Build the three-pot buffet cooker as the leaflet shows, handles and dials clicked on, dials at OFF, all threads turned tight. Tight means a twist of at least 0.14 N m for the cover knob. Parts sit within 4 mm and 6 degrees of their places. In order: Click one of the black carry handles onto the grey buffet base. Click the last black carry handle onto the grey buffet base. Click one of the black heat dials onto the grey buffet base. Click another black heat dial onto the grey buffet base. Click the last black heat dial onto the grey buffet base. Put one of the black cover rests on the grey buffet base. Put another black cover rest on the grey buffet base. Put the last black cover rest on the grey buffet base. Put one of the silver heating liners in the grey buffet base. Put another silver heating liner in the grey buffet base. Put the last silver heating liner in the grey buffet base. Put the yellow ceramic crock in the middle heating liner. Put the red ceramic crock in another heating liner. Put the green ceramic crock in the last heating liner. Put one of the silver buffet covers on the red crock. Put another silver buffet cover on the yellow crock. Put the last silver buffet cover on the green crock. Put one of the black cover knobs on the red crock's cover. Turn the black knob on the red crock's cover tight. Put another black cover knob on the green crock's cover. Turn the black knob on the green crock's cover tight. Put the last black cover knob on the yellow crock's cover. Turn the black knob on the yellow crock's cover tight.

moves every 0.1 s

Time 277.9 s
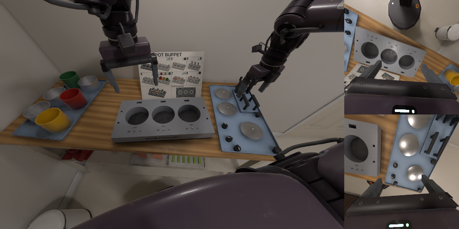C552 R587585344500600500595500530110e603499270 L473558321500600500405500470110e444479239 E482552

R499499498 L499499498
R499497498 L499498498
R499493498e499494503 L499494498e501495503
R500488499e499488503 L499488498e501488503
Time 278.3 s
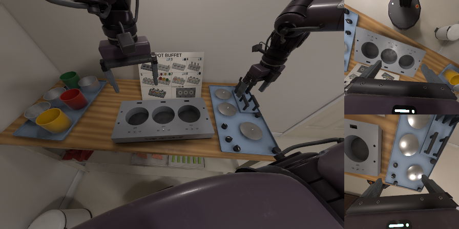C552 R587584343500600500595500530110e603500270 L473558320499600500405499470110e445480239 E482552

R500482498e500483503 L499482498e501483503
R499478498e499480502 L499478498e502481503
R499474498e497478502 L500474499e502480502
R499474498e497478502 L499475499e502480502
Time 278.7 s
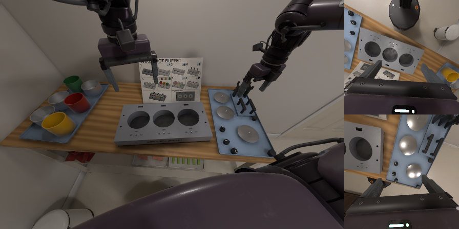C552 R587583343500600500595500530110e603499270 L473556321499600500405499470110e445480238 E482552

R499477499e498479503 L499478498e502480502
R499479499e499480503 L499480498e501481503
R500479499e499480503 L499480499e501481503
R500479499e499480502 L499479499e501481503
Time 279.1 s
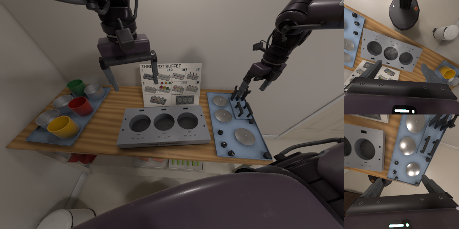C552 R587583344500600500595500530110e603499270 L473556321499600500405499470110e445480238 E482552

R499479498e499480502 L499479498e501481502
R499480498e499481503 L500480498e501481503
R499480498e499481503 L499480498e501481503
R499480498e499481503 L499480498e501481503
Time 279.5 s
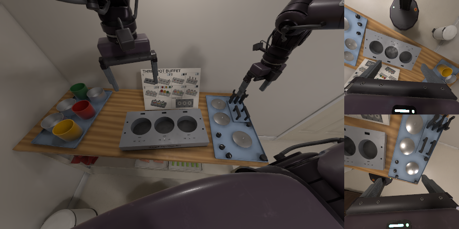C552 R587583343500600500595500530110e603499270 L473556320499600500405499470110e445480238 E482552

R499479498e499480502 L499479498e501481503
R499478498e499480503 L499479498e502481503
R499479498e499480503 L499480499e502481503
R499480499e499480503 L499480498e502481503
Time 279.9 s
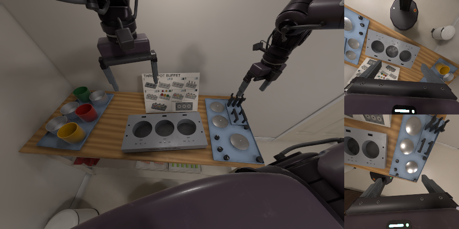C552 R587583343500600500595500530110e603499270 L473556321499600500405499470110e445480238 E482552

R500480499e499480503 L499481498e501481503
R500483498e500482504 L499484498e500481504
R499489498e501486504 L499489498e500485505
R499495498
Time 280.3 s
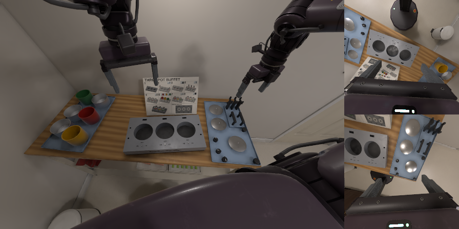C552 R587585344500600500595500530110e603499270 L473558320499600500405499470110e444479239 E482552

L499498498
hold
hold
L499499498
hold
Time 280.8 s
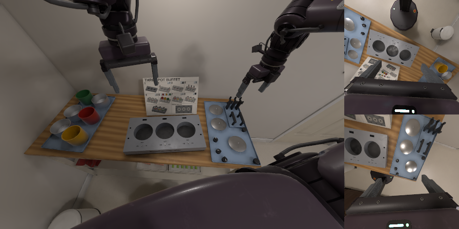C552 R587585343500600500595500530110e603499270 L473558320499600500405499470110e444479238 E482552

R499498498 B502499507
B505496522
B508494540
B511492553
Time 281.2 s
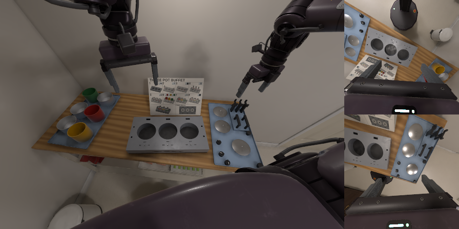C552 R587584344500600500595500530110e603499272 L473558321499600500405499470110e444479240 E482552

B514491561
B514491562
B513492557
B510493547
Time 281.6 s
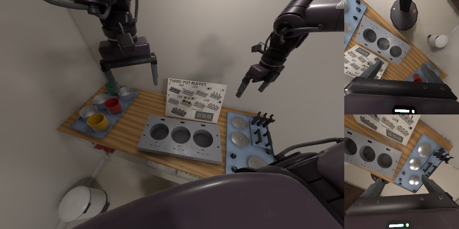C552 R587585343500600500595500530110e603499269 L473558320500600499405499470110e444479237 E482552

B507495533
B503498516
hold
hold
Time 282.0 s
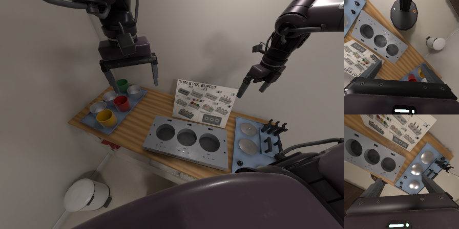C552 R588584343500600500595500530110e604499269 L473558320500600500405500470110e445478238 E482552

hold
hold
hold
hold
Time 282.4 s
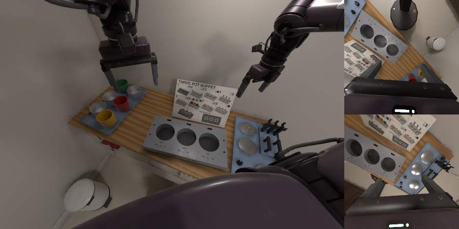C552 R587585344500600500595500530110e603499270 L473558321499600500405499470110e444479239 E482552

hold
hold
E499500
E486502
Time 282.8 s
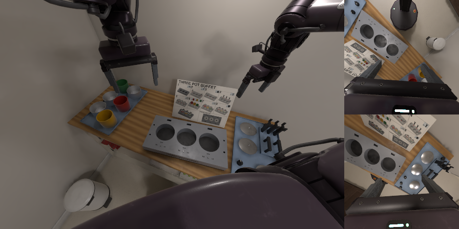C552 R587584343500600500595500530110e603499270 L473558320499600500405499470110e445479238 E482552

L499500499 E459505
E427508
E404510
E401511
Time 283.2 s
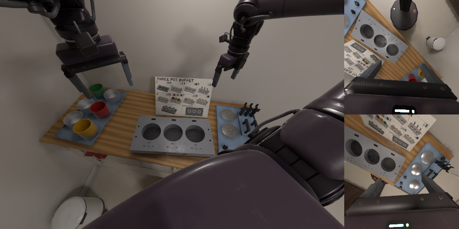C554 R554584362500600500584500554110e589498295 L450557311500600500416499446110e444478224 E467553

E418509
E449506
R500499498
hold
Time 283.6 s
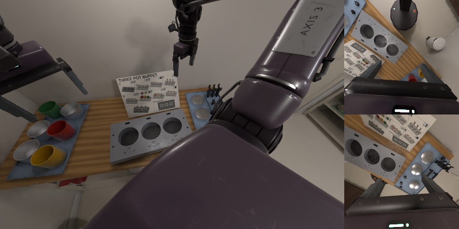C555 R515583372500600500566500575110e566497318 L429556294500600500434499425110e447477209 E451555

hold
hold
hold
hold
L497508493500495500500
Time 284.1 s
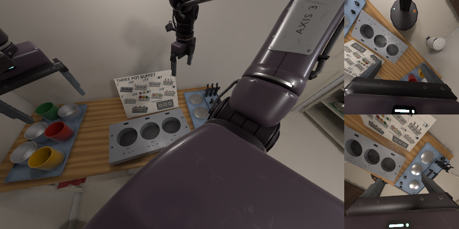C556 R513583372500600500565500576110e565497318 L428556293500600500435499424110e447477208 E451555

L493518488500490500500
L488530484500483500500
L484540479501477500500e467509498
L481548475501474500500e450517496
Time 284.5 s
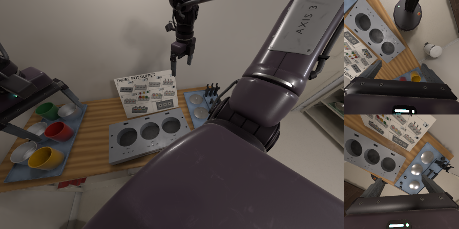C556 R513583372500600500565500576110e565497318 L423570287500600500456500410110e437479206 E451555

L480551473500472500500e445524497
L479552472500471500500e448529497
L480552473500470500500e452533495
L481552473500470500500e450542494
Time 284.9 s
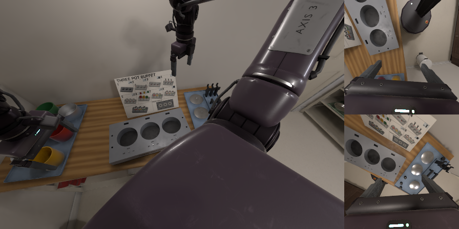C555 R513583373500600500565500576110e566497319 L414593275501600500500500400110e415492203 E451555

L481552472500471501500e451549491
L480553472500471501500e458551488
L480552473500471500500e466550486
L481549474500473500500e474545485
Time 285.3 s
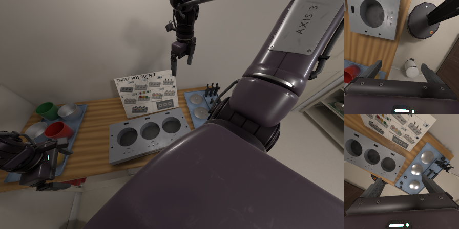C555 R513583373500600500565500576110e566497318 L405617264500600500544500410110e395514197 E451555

L483544476500475500500e482537486
L487536480500479500500e487533488
L490529484500483501500e491527490
L492521489500488501500
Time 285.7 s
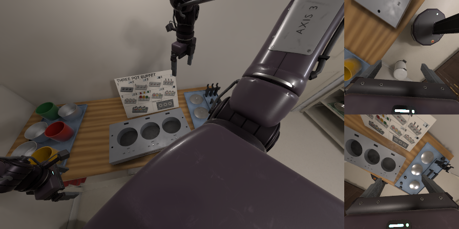C555 R514583373500600500565500576110e566497319 L399634255500600500571499430110e389529191 E451555

L495513493501493500500
L497506496501496500500
L499502497
hold
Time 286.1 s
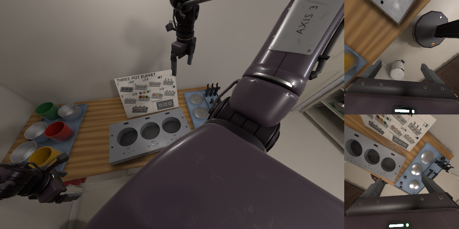C555 R514583373500600500565500576110e566497319 L397638254500600500576500435110e388531189 E451555

hold
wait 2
L501499497
hold
hold
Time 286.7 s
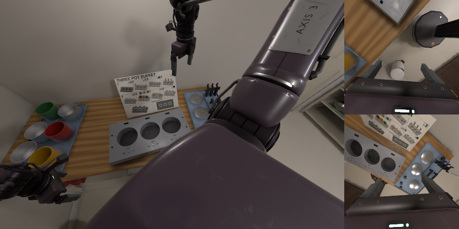C555 R514583373500600500565500576110e566497319 L397638253500600500576500435110e388531189 E451555

hold
hold
R502500499
R505501499500499501500
R508502499500499502500
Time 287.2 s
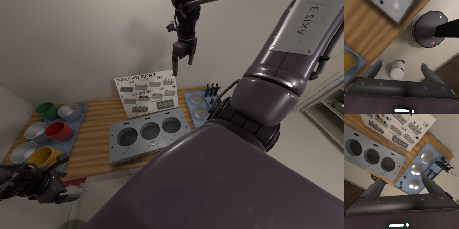C555 R515584373499600500565501576110e567498318 L398638253500600500576500435110e388531189 E451555

R511504500500499503500
R513506500499498503500
R514509500499497503500
R515511499499497504500e516514502 L500499499
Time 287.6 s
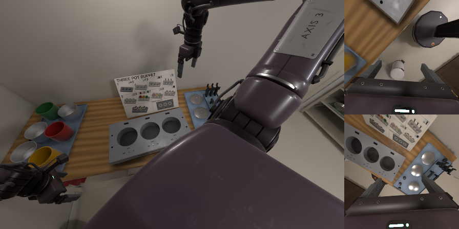C555 R521587374494600498562505578110e572501318 L397638253500600500576500435110e388531189 E451555

R515514498499496505500e519518503
R514518496498494506500e518520502
R511522494498493506500e517522503
R507525492498492506500e516525504
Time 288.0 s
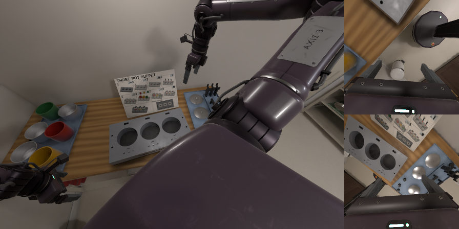C555 R526597372485599494553513584110e581510318 L397638253500600500576500435110e388531189 E451555

R503528489498490507500e515528505
R498530486498488508500e513531506
R492531484498486508500e511533508
R486533481498484508500e506535511
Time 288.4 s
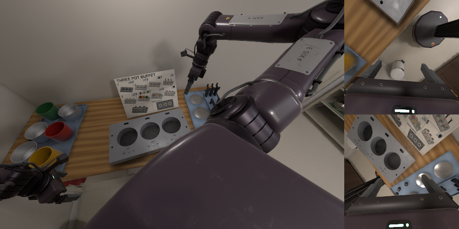C555 R524611367475596486533522592110e588523320 L397638253500600500576500435110e388531189 E451555

R479533479499482508500e503536512
R474531477499480508500e499536514
R469528475500478508500e494535516
R465526473501476509500e489532517
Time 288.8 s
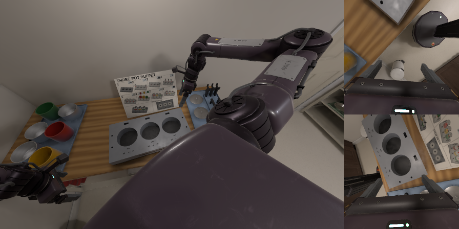C555 R511625357469592476499525597110e588539325 L397638253500600500576500435110e388531189 E451555

R463522472502474509500e485529519
R463519472504473508500e481525519
R463515472505473507500e477520519
R465512473506472506500e474517520
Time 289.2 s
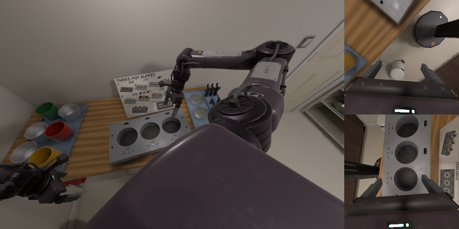C555 R494634345470590468456517588110e580549333 L397638253500600500576500435110e388531189 E451555

R468510476507471506500e472513519
R472507479508472505500e471504518 Le500500501
R476504482510472504500e470498518
R479502485511471503500e468494517
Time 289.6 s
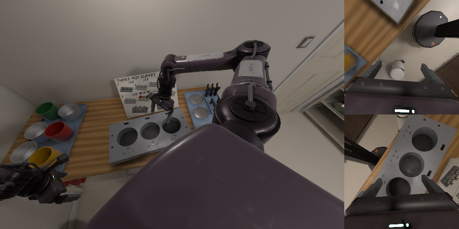C555 R482637337478593469421502561110e568551340 L397638253500600500576500435110e388531189 E451555

R484502489511473501500e469492513
R489501494511475501500e472489511 Le500501502
R492500498511477500500e475487509
R495498501511478499500e475484507
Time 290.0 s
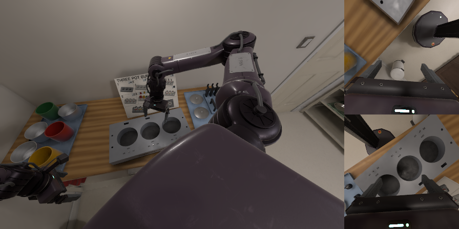C555 R477637335489597478404495527110e557547345 L398638253500600500576500435110e389531189 E451555

R497497504510480498500e478483506
R498497506509483498500e480484504
R500497508509484498500e481484502
R501496509509486498500e484484501
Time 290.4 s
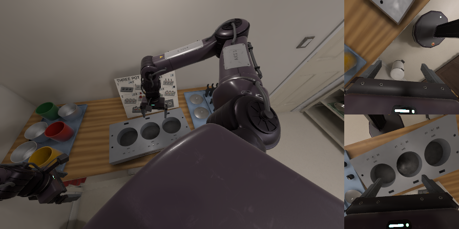C555 R477636339496599490400496499110e549539346 L398638253500600500576500435110e389531189 E451555

R502495508507489498500e487486500
R503495507506491498500e489490500
R502496506505493498500e490491500
R502497504504495498500e491493500
